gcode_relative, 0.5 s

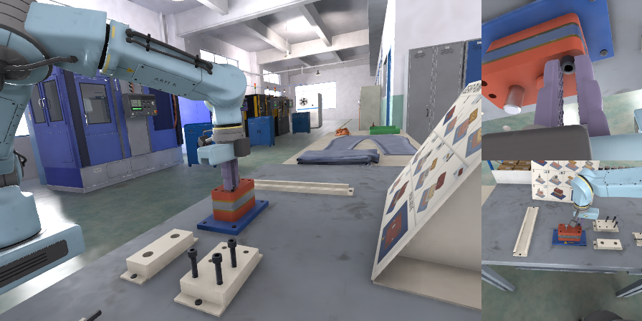R 285 -521 97, 0 0 -100, -99 14 0, 11. Camera -171 -785 237, 87 46 -18, 45 -89 -8

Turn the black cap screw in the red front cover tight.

G91 G1 X-2.8 Y-3.3 Z-0.2 A0.0 B0.0 C-55.3 S0.0
